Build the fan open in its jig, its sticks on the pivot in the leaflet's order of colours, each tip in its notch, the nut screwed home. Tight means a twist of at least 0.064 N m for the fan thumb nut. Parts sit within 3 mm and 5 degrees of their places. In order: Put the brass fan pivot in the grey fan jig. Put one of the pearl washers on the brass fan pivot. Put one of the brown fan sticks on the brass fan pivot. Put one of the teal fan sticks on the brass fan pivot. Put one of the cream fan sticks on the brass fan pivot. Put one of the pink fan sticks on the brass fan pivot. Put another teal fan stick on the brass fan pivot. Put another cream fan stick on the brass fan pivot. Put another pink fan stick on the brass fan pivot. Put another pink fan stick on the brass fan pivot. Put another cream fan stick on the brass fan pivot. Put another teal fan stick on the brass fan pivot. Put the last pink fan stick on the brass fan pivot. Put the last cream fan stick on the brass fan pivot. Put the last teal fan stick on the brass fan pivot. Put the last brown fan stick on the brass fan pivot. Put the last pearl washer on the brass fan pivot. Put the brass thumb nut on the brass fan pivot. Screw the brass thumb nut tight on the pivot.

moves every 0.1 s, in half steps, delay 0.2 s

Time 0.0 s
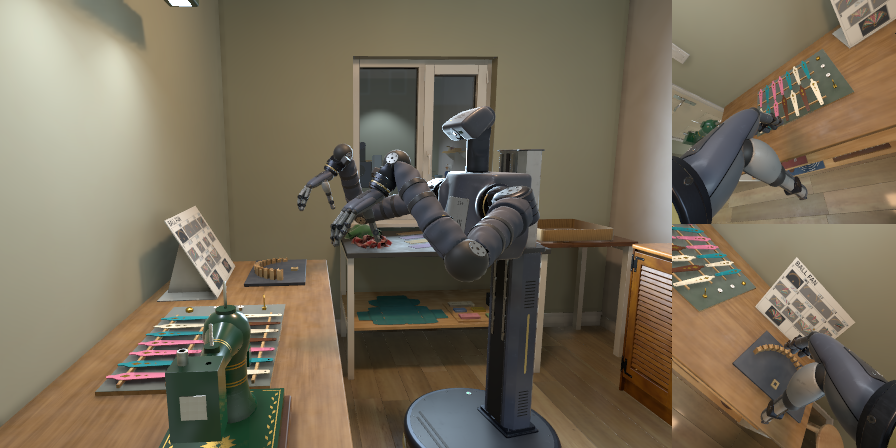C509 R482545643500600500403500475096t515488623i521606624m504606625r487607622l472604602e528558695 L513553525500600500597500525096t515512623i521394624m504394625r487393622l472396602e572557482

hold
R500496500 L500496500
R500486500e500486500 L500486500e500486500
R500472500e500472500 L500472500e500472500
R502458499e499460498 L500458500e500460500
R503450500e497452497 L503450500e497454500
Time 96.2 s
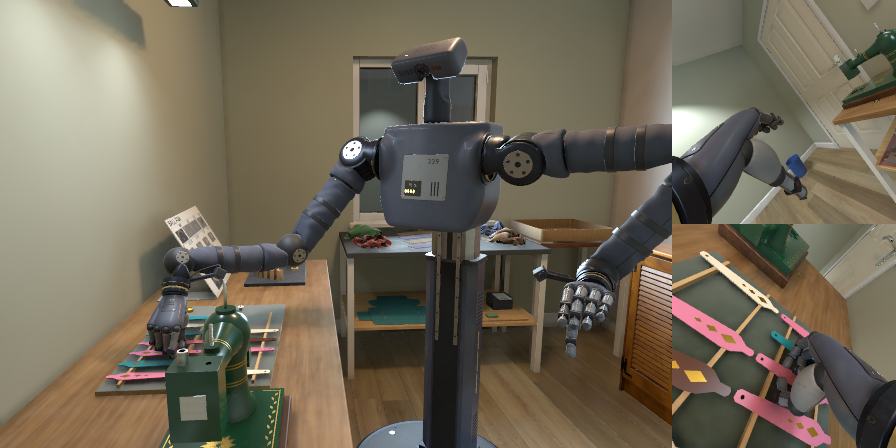C509 R408611481500600502505502400007t517530607i518561609m506544574r491541565l479539559e468565548 L598576422457570443542572556096t515512623i521394624m504394625r487393622l472396602e671495446

R500494500t500502500i500498500m500500497
R500484500r500500498
R500466503l501500499
R501444504e497500500
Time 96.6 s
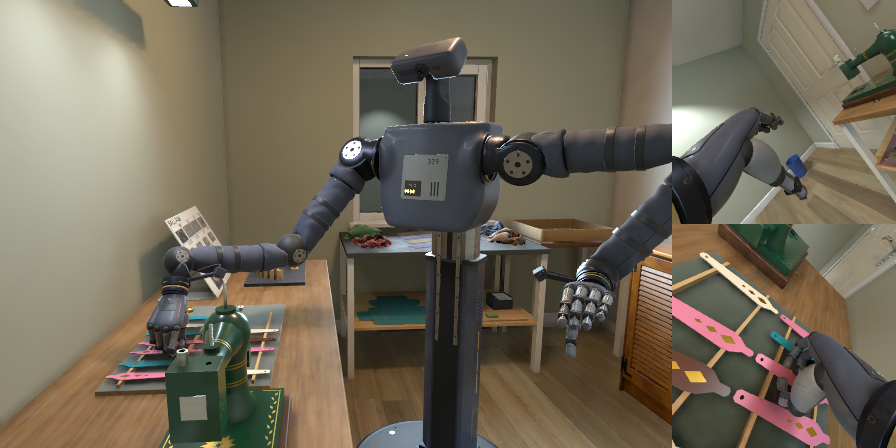C509 R408610480500600502505502400007t517530606i518560608m506544571r490541564l478539558e468565548 L598576422457570443542572556096t515512623i521394624m504394625r487393622l472396602e671495446

R506436523500502500500e503508513
R515442552500504500500e512518539
R521462581500508500500e522528560
R527484597499510498500e534532571
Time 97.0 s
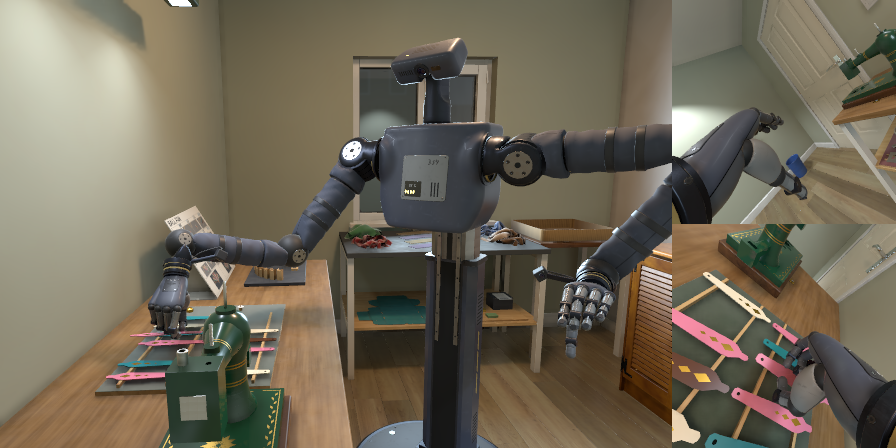C509 R409599484499600502504502400006t517531607i518560608m506544570r490541563l479539557e468565549 L598576422457570443542572556096t515512623i521394624m504394625r487393622l472396602e671495446

R529500603500510497500e539532574
R529504603502510499500e540528573
R529502603502510499500e542524572
R528502605502510499500e545518569
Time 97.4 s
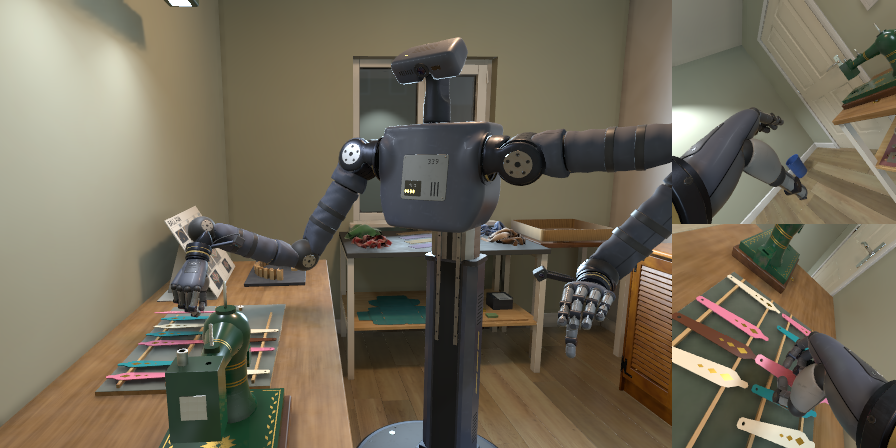C509 R415595505500600501496501400005t517531607i518560608m506544570r490541563l479539557e475572564 L598576422457570443542572556096t515512623i521394624m504394625r487393622l472396602e671495446

R528502605502510499500
R528502605500510500500
R528502605500510500500
R527502603500510497500
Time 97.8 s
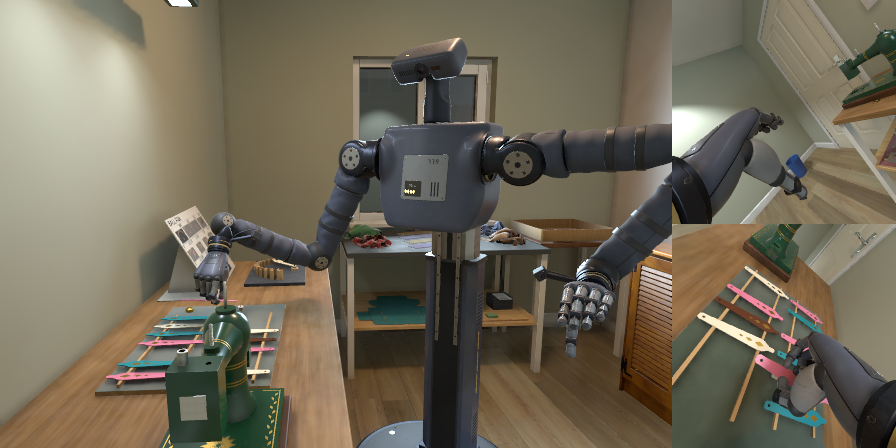C509 R421595527499600501489501401005t517531607i518560608m506544570r490541563l479539557e485576579 L598576422457570443542572556096t515512623i521394624m504394625r487393622l472396602e671495446

R527502603500510497500e547500547
R527502603502510499500e549498543
R524502603502510499500e547496544
R522502604502510499500e543492542
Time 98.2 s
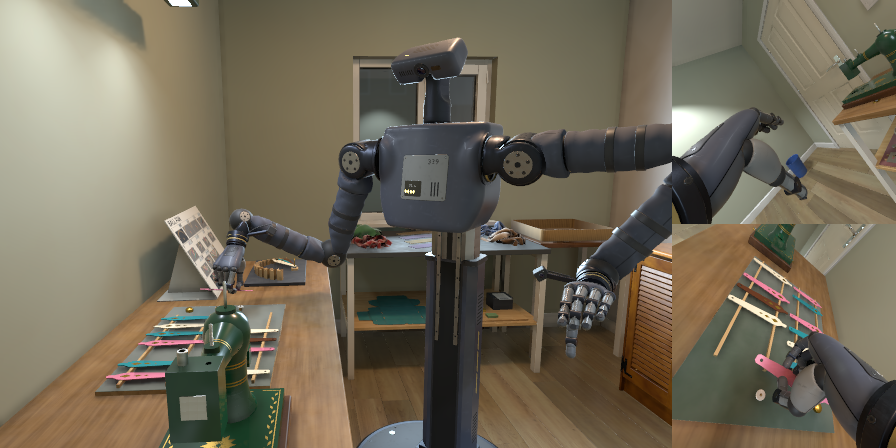C509 R427596550500600501481501402005t517531607i518560608m506544570r490541563l479539557e496577591 L598576422457570443542572556096t515512623i521394624m504394625r487393622l472396602e671495446

R522502604502510499500e542490541
R522500604502510499500e540486542
R522502604500510500500e540474560
R519502604500510500500e540470560
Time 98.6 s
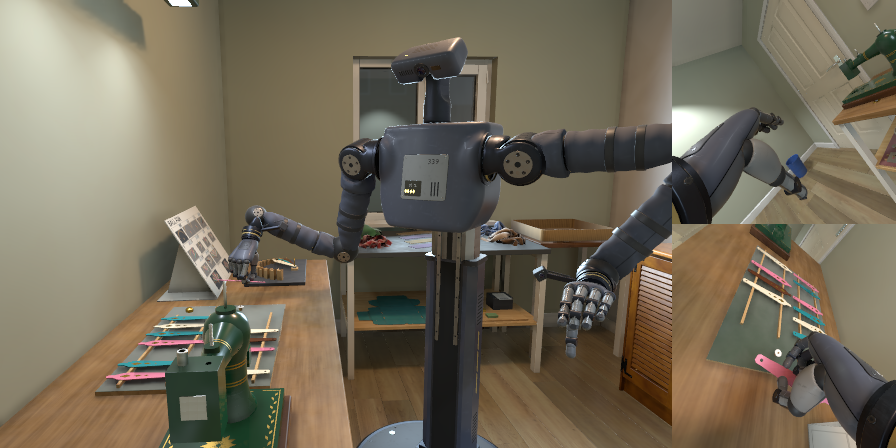C509 R432596572500600501473501404005t517531607i518560608m506544570r490541563l479539557e506576601 L598576422457570443542572556096t515512623i521394624m504394625r487393622l472396602e671495446

R518500605502510499500e532476544
R518500605502510499500
R518502605500510500500
R517502604501510502500i500497499
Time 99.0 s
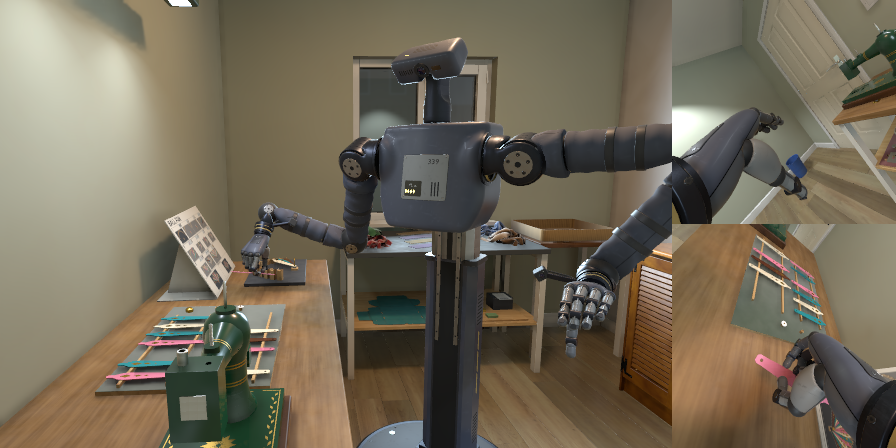C509 R437596595501600501466501406005t517531607i518560608m506544570r490541563l479539557e515570612 L599576422457570443542572556096t515512623i521394624m504394625r487393622l472396602e671495446

R517502604503510500500t500501500
R515500605502512499500t500503500i500497500m500500504r500500503l500500503
R515500605500512500500t500505500i500496500
R515500605500510500500t500505500i500496501
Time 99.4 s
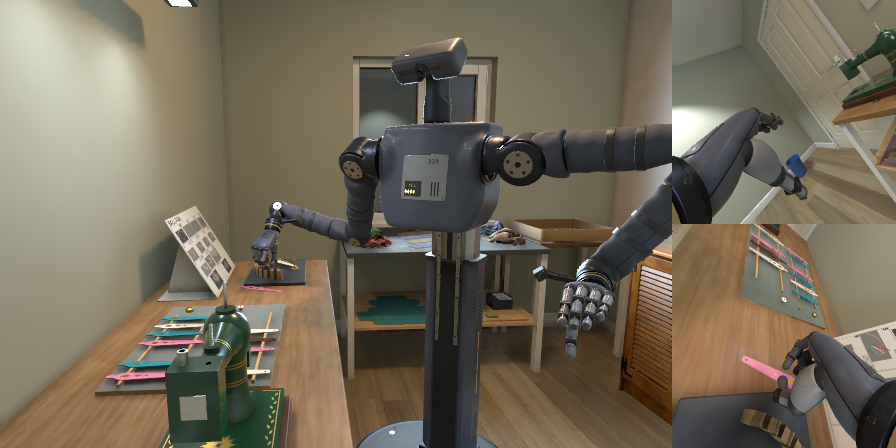C509 R440596618500600501459501409003t517532606i518557607m506544570r490541563l479539557e519566618 L599576422457570443542572556096t515512623i521394624m504394625r487393622l472396602e671495446

R515500605502510499500i500495500
R512500602502510499500t500503500
R507500565
Rt500504500i500499500
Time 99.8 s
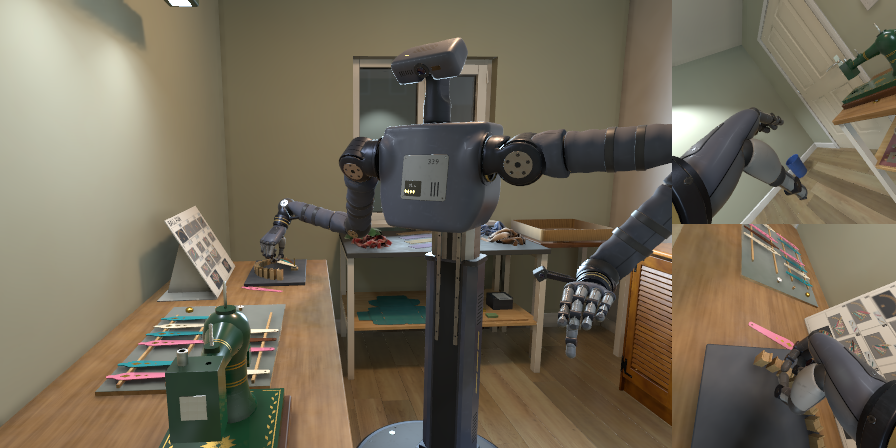C509 R443596641501600501451501413000t517537606i519553608m506543574r490541566l479539560e519559625 L598576422457570443542572556096t515512623i521394624m504394625r487393622l472396602e671495446

Rt500504500
R502500499500500500500t501500500i499503500
R500498494t501490499i499512499
R500496484500498500500t500488500i498514499
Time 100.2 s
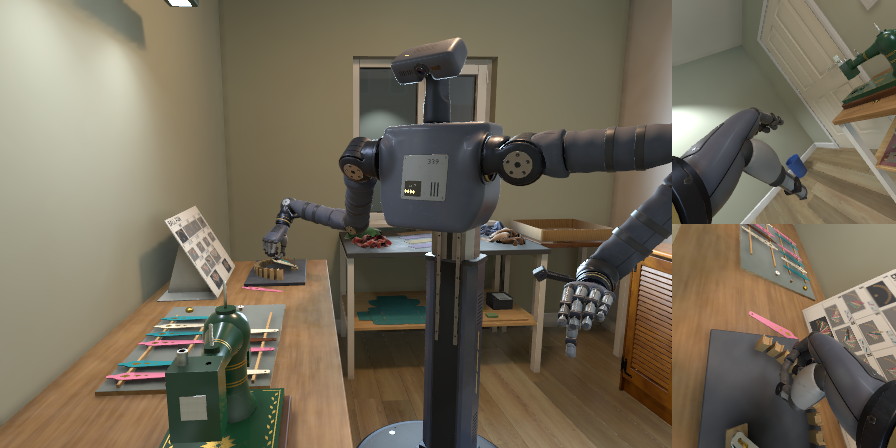C509 R444596647501600501450501413000t517540607i519552609m506543574r490541566l479539560e518556628 L598576422457570443542572556096t515512623i521394624m504394625r487393622l472396602e671495446

R502500462500494500500t500489501
R505506438500492500500t499495500
R507510415500490500500i500501500
R507512400500488500500
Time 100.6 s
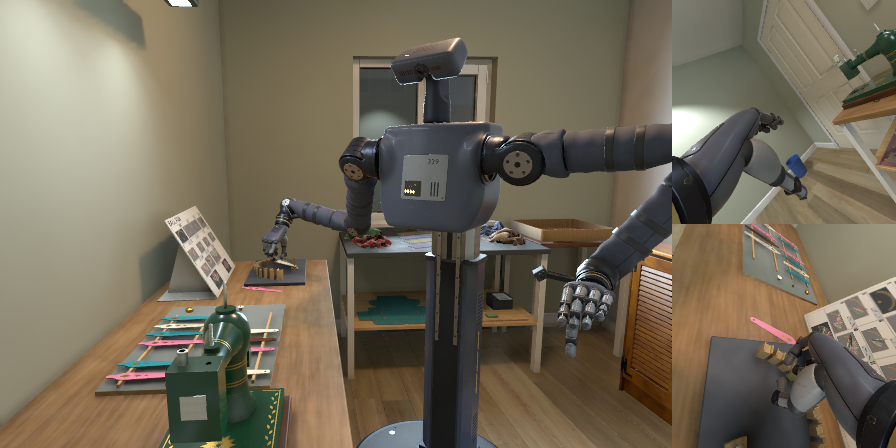C509 R444596643501600501452501412010t518529607i517566608m506544574r490541566l479539560e519558627 L598576422457570443542572556096t515512623i521394624m504394625r487393622l472396602e671495446

R506514395500486500500
R506514395500486500500
R505526410500488500500
R505540431498492501500
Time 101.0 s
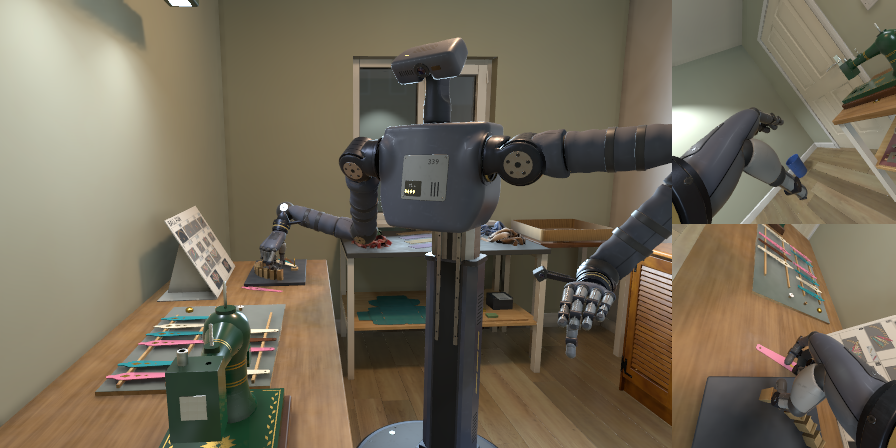C509 R446599620501600502461502408013t517527606i517567608m506544574r490541566l479539560e524564620 L599576422457570443542572556096t515512623i521394624m504394625r487393622l472396602e671495446

R503540461498494501500
R501532486
R502520499
hold
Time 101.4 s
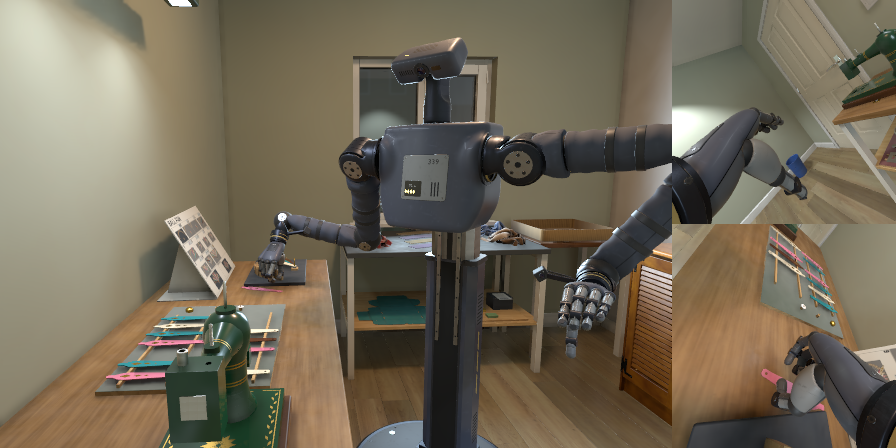C509 R447606607500600502467502406013t517527606i517567608m506544574r490541566l479539560e527569614 L598576422457570443542572556096t515512623i521394624m504394625r487393622l472396602e671495446

hold
R499506498
R497514500
R498524501e498508488
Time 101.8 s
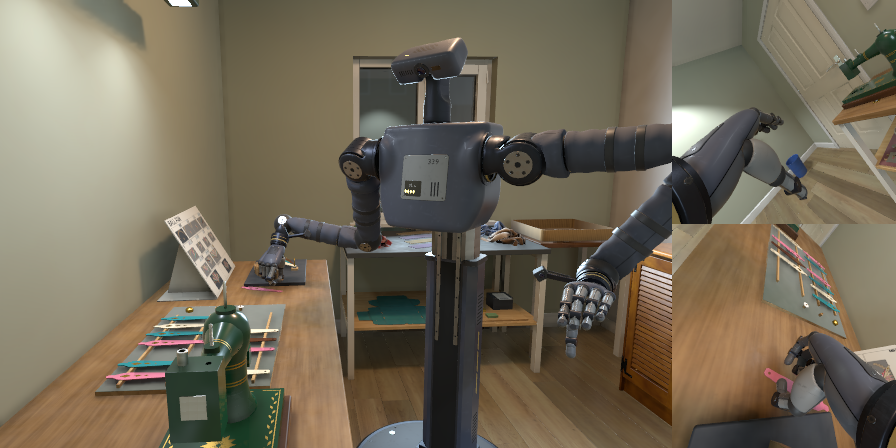C509 R447608607500600502467501406013t517527606i517567608m506544574r490541566l479539560e527569613 L598576422457570443542572556096t515512623i521394624m504394625r487393622l472396602e671495446

R501530502499502498500
R500526500
R500518500500500500500
R500510500
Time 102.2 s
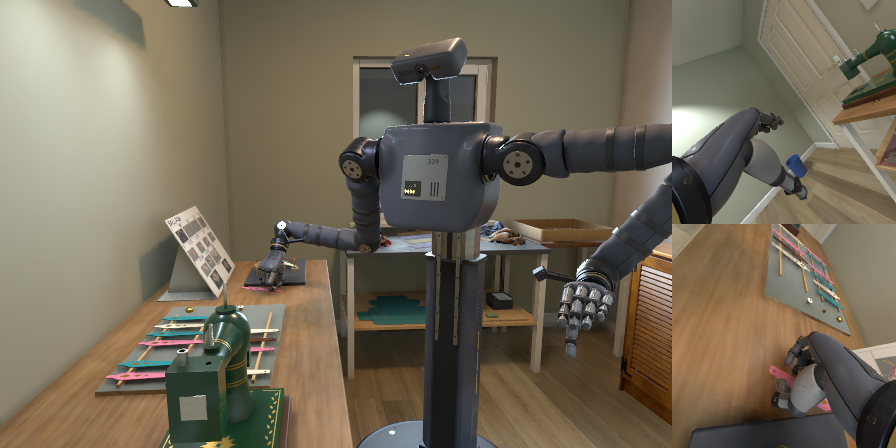C509 R447614607501600501466501406013t517527606i517567608m506544574r490541566l479539560e526570611 L598576422457570443542572556096t515512623i521394624m504394625r487393622l472396602e671495446

hold
R501502502
hold
Rt500504500i500497501
Rt500505500i500496501
Ri500496501
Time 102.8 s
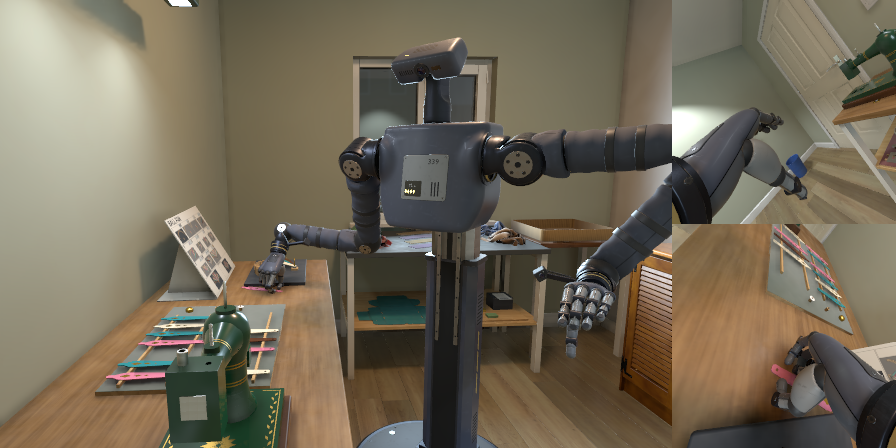C509 R447615607500600501466501406012t517527606i517567607m506544574r490541566l479539560e526571611 L599576422457570443542572556096t515512623i521394624m504394625r487393622l472396602e671495446

Ri501495500
Ri501495500
Rt500501500i500495500
Rt500502500i500496500
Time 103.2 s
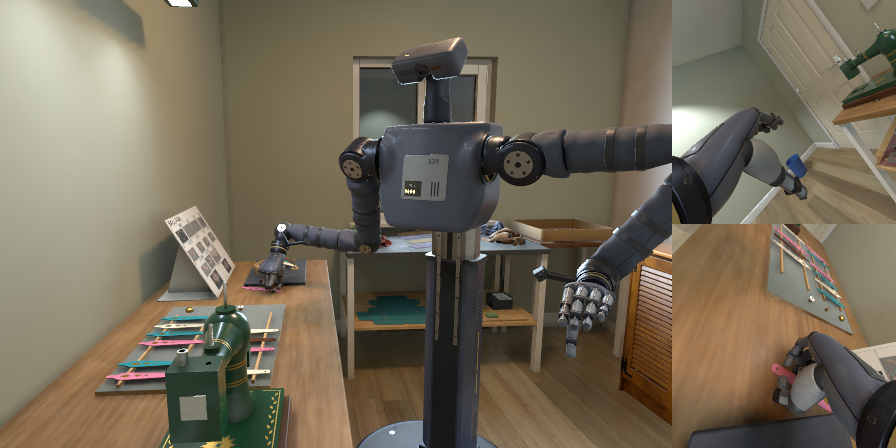C509 R447615607500600501466501406006t517532606i518562608m506544574r490541566l479539560e526571611 L599576422457570443542572556096t515512623i521394624m504394625r487393622l472396602e671495446

Rt501499500i499500500
Rt501502499i500498499m500500499r500500499l500500499
Rt501503498i501497498m500500497r500500497l500500497
Rt500504498i500496499
Rm500500497r500500497l501500497
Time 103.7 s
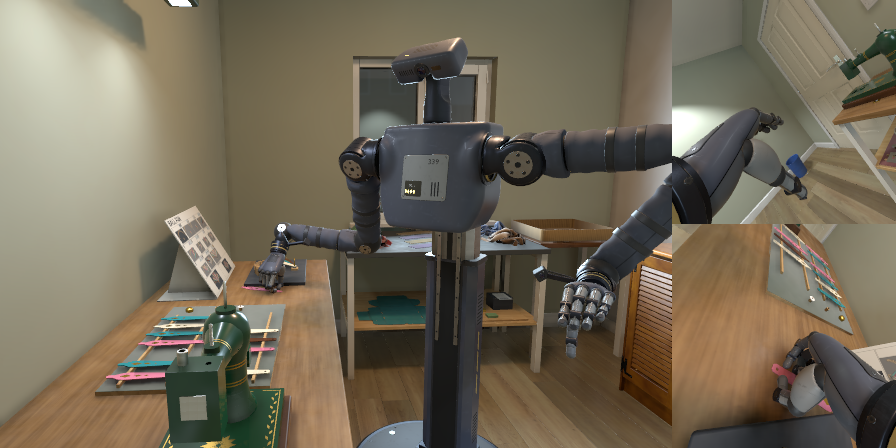C509 R447615607500600501466501406004t518532606i518559607m506544574r490541565l479539559e526571611 L599576422457570443542572556096t515512623i521394624m504394625r487393622l472396602e671495446

R500502500m500500497r500500497l501501498
R500500497m500500497l501501498
R501498492m500500497r500500497l500500498
R500498482
